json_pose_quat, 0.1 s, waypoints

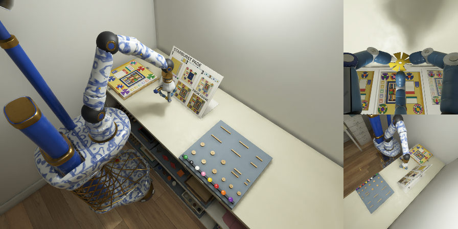R 491 -73 89, 0 -1 -100, 55 84 -1, 33, tips 0 -26 132, 21 12 133, -21 12 132. Base. Camera -66 -693 983, 42 45 -79, 72 -69 0
{"arm": {"position": [0.491, -0.073, 0.089], "rotation": [0.000, -0.284, -0.959, 0.005], "gripper": 0.033, "thumb": [0.000, -0.026, 0.132], "index": [0.021, 0.012, 0.133], "middle": [-0.021, 0.012, 0.132]}, "base": [0.000, 0.000, 0.000]}

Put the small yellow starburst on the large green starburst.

{"arm": {"position": [0.517, 0.026, 0.099], "rotation": [0.001, -0.286, -0.958, 0.001], "gripper": 0.031, "index": [0.019, 0.012, 0.132], "middle": [-0.020, 0.012, 0.132]}}
